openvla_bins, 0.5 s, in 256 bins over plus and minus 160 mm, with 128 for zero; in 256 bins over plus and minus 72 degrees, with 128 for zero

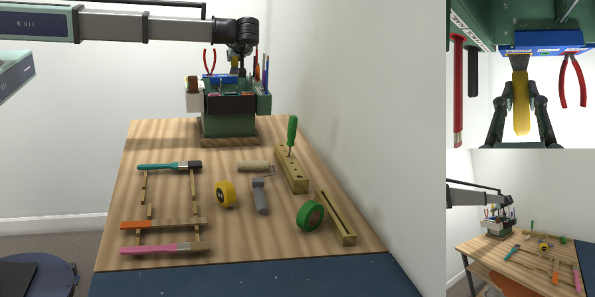R 40 -315 1498, -13 10 99, -99 6 -14, 24. Base. Camera 560, 0 -91 -41

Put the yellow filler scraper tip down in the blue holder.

128 126 127 128 127 128 97 128 128 128
